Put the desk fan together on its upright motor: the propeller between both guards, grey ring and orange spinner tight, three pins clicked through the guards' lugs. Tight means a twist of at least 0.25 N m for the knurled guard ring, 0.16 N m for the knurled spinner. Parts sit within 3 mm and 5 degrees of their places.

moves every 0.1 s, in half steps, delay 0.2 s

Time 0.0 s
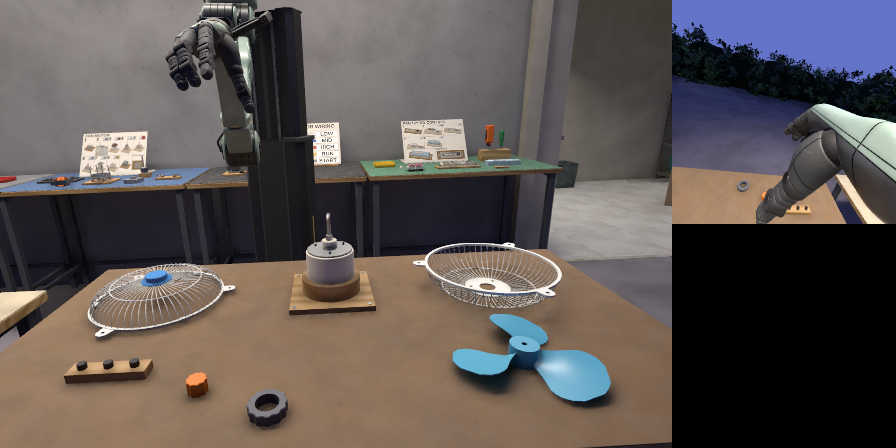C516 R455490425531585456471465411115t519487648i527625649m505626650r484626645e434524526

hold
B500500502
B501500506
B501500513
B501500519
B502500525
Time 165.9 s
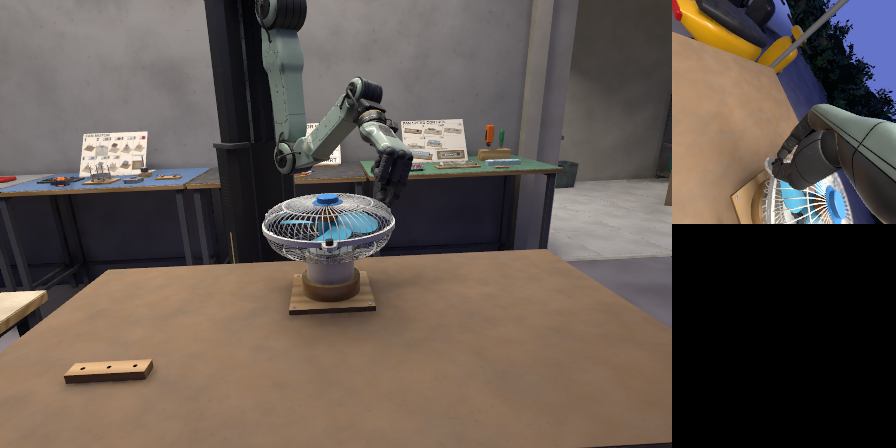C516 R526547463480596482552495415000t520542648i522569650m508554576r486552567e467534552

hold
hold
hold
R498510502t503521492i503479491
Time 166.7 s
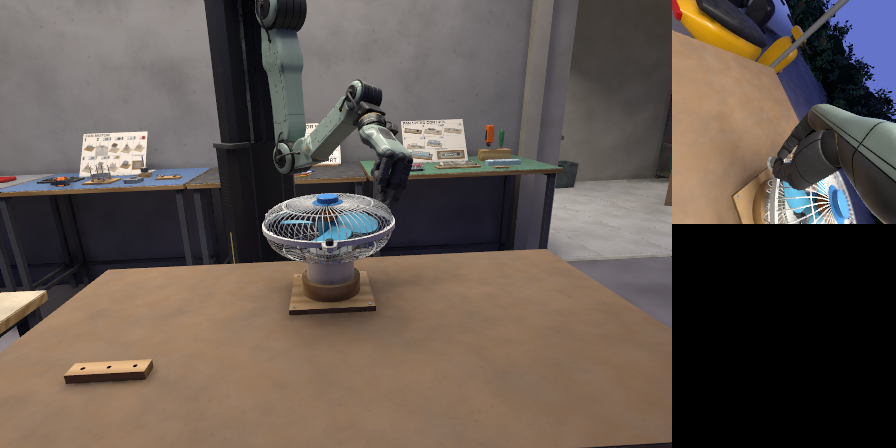C516 R526549463480596482552495415000t520543648i523569650m508554576r486552567e466534553

R498514502
hold
hold
R500500500500500500500
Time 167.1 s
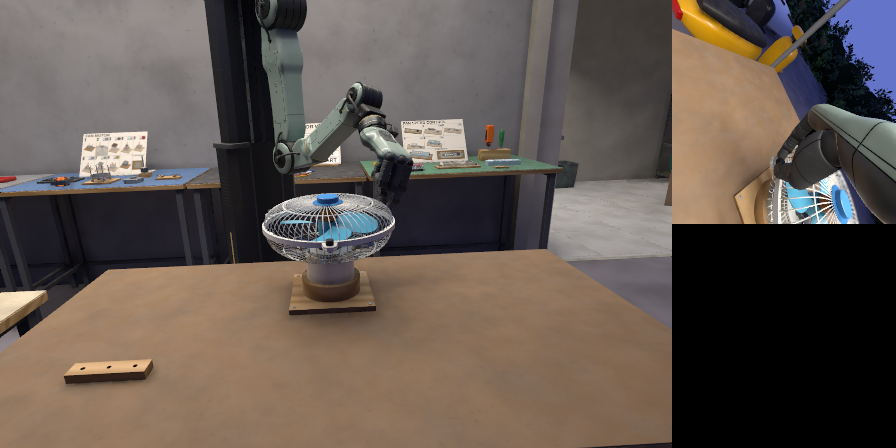C516 R526550463480596482552495415000t518543648i522569650m508554576r486552567e466534553

hold
hold
hold
R500500500t507523492i504477490
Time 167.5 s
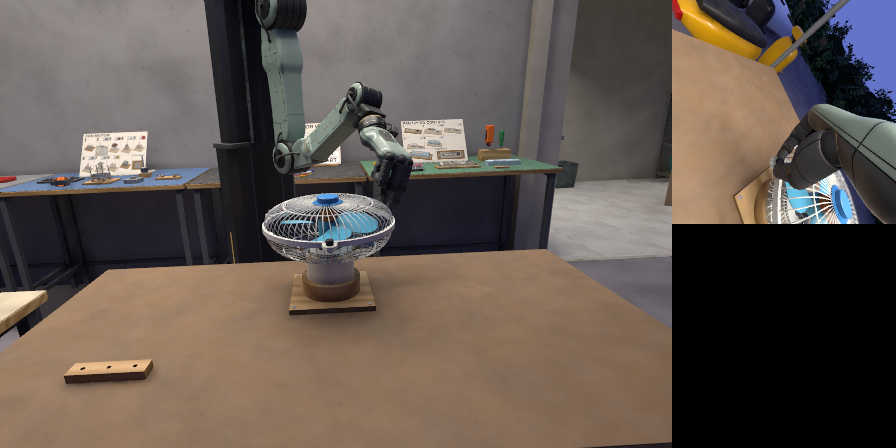C516 R526550463480596482553494415000t518543648i522569650m508554576r486552567e466534553

hold
hold
hold
Rt505521492
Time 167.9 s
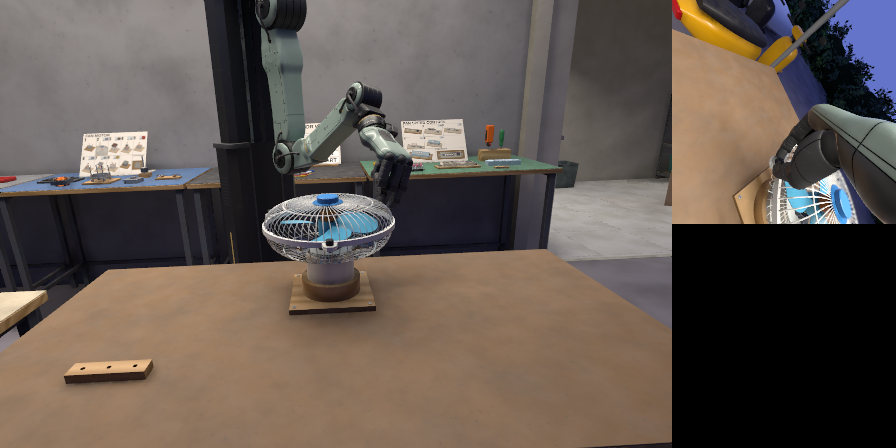C516 R526550463480596482552495415000t520543648i524569650m508554576r486552567e466534553

R500504500t502510497i500489496
R500508500502500500500t500499500i500501500
hold
R498508500
Rt501500500i500501500
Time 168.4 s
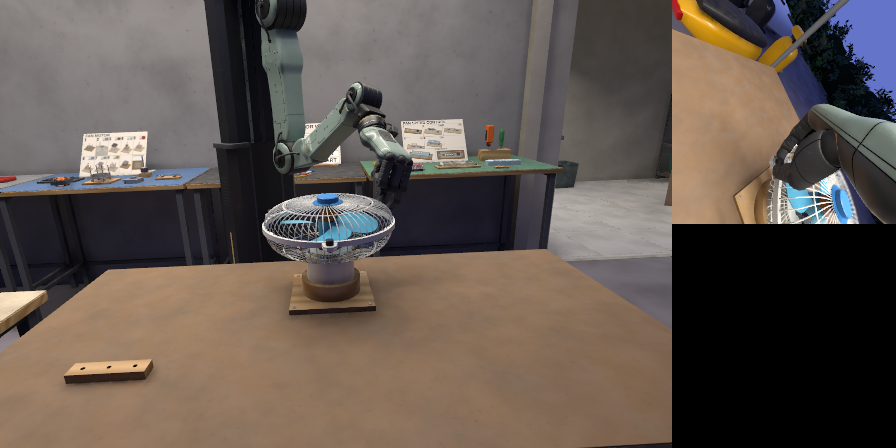C516 R526550463480596482552495415001t519542648i523569650m508554576r486552567e466534553

Rt501499500
Rt501494500i499506500m500500501r500499501
Rt501493500i498507500m500499507r500498506
Rt501494500i498508500r500497508
Rt500499500i497505500m500500507r500498508
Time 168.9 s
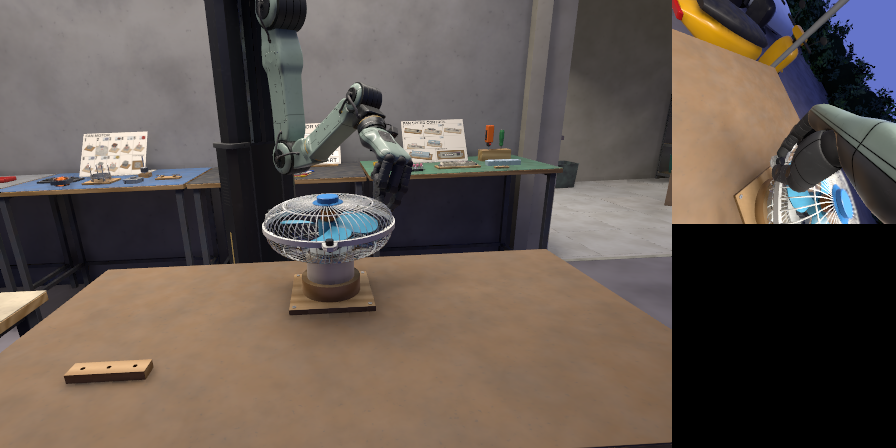C516 R526550463480596482553495415007t520537648i523574650m508554576r487551568e466534553

R500498500i499500500m500500503r500499506
R502496500m500500503r500500504
R502486500t500501500i500497500m500500503
R502474498t500499500i500501500r500500501
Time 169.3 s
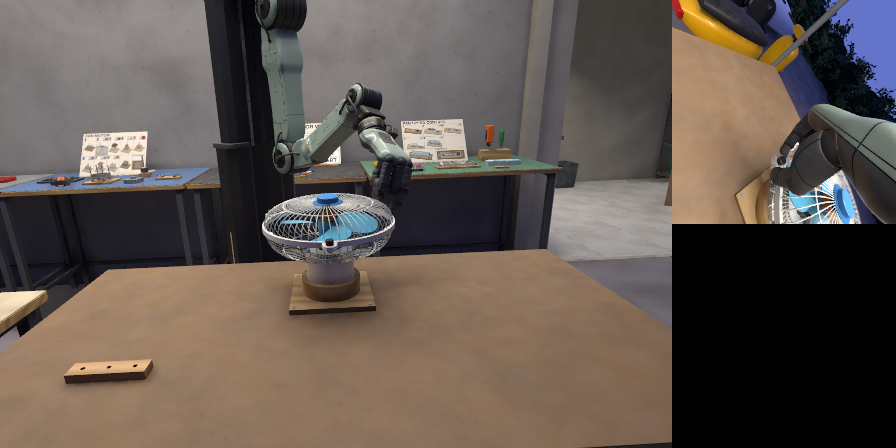C516 R526551463480596483552495415012t520535648i521579650m508553584r487548578e466534553

R509464494495498493500t500495500i499505500m500500503r500500501
R521458484487498481500t500491500i499508500
R527462476482498474500t500490500i499510500m500500502
R529472475480498474500t500489500i499510500
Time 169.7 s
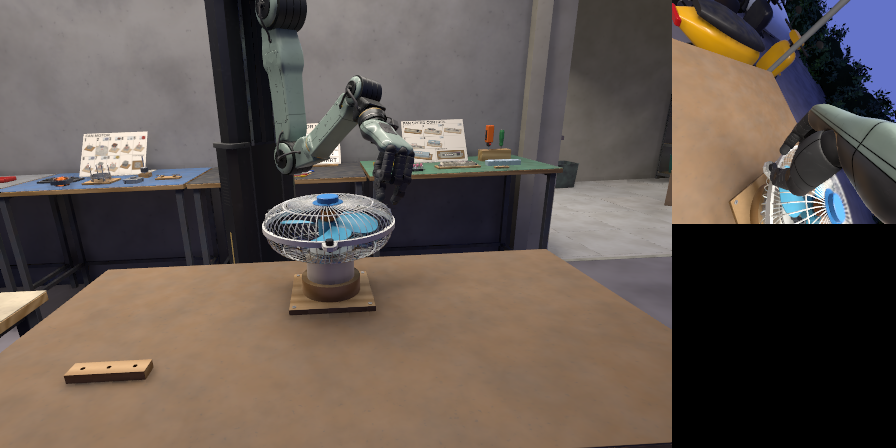C516 R528544462484597479553491416016t520532648i520581650m508553588r487548579e467534552

R531480473479498472500t500490500i500510500
R531482473477496471500i500506500
R531482475477494471500
R531484475477494471500
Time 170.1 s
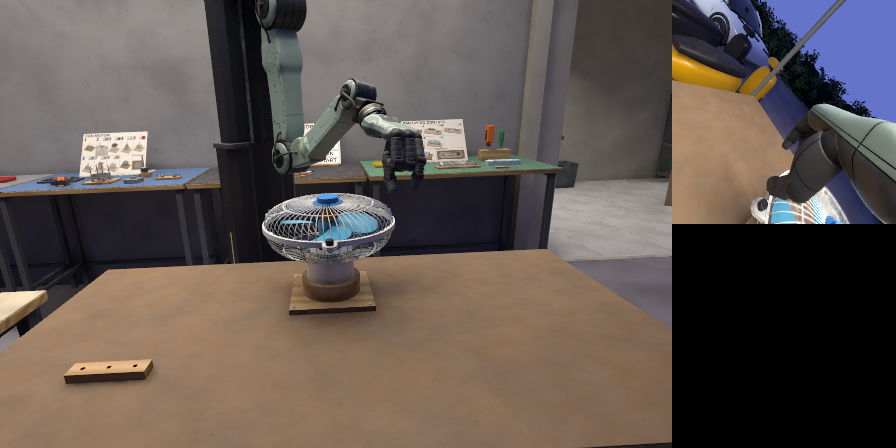C516 R534538456502594467550471419034t520520648i520593650m508553589r487549580e465534554

R529484473479494472500
R529486475478494474500
R524488480482494478500
R515492486486496485500
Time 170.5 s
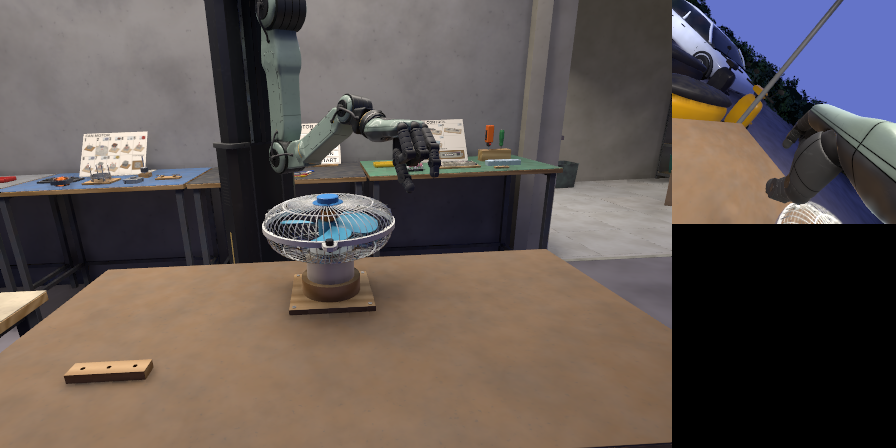C516 R543533449525584451544445429038t520517648i520595650m508553589r487549580e462534558

R507496493494498491500
hold
hold
hold
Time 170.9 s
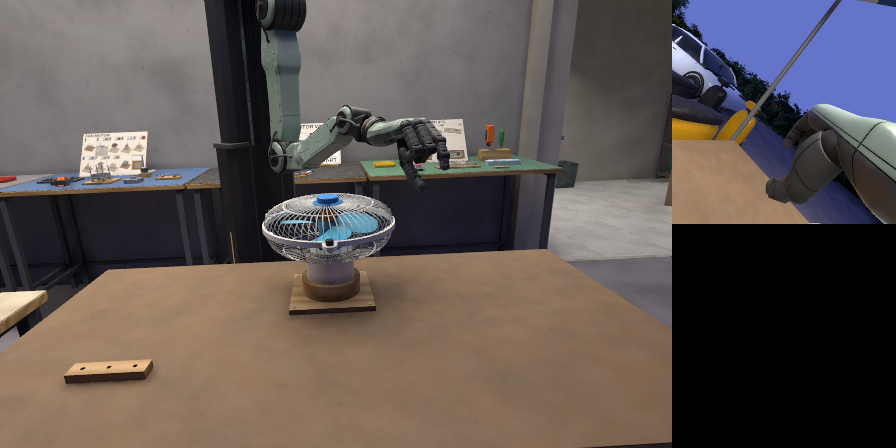C516 R546532446534577446540436435038t520517648i520595650m508553589r487549580e461534559

hold
hold
hold
hold
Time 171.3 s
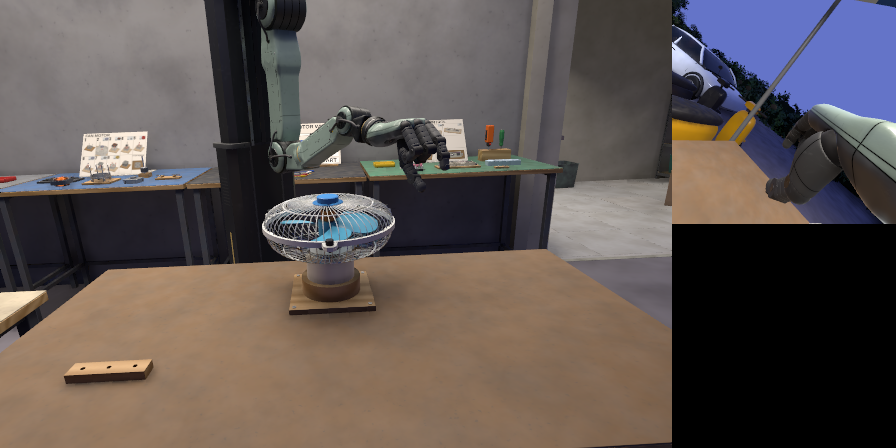C516 R546532446534577446540436435038t520517648i520595650m508553589r487549580e461534559

hold
hold
hold
hold
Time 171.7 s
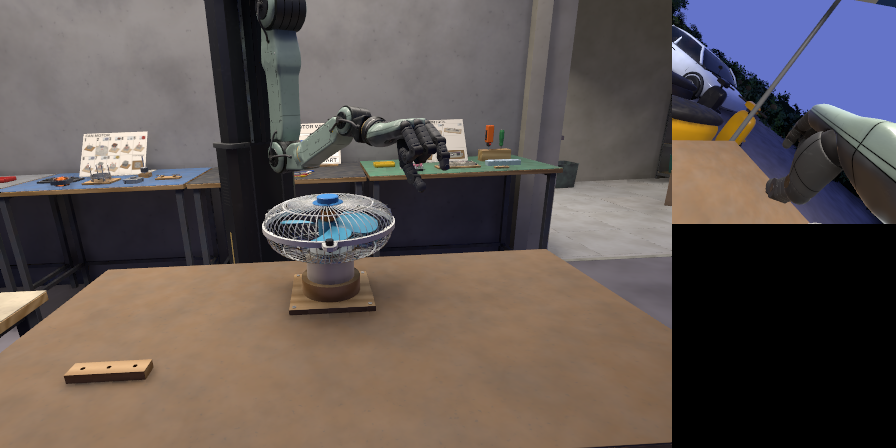C516 R546532446534577446540436435038t520517648i520595650m508553589r487549580e461534559

done
